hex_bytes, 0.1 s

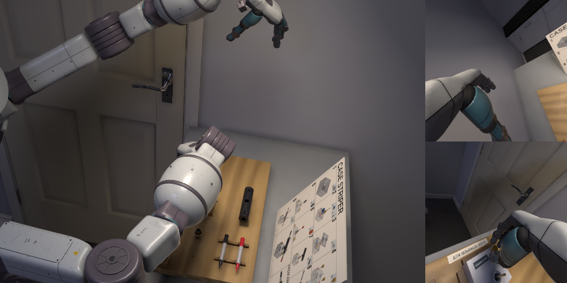R -8 1059 1129, -1 100 4, -40 -4 91, 18, tips 22 38 154, 34 77 155, 9 77 155. L 166 680 1332, -21 93 31, -97 -15 -21, 119, tips 21 14 152, 30 -130 154, 6 -130 154. Base. Camera 1157, 4 63 78, 100 -6 0

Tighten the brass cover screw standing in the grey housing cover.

80080080080081658AD9C800800800800800800800800800800800800800800800000800800800800800800800800800800800800
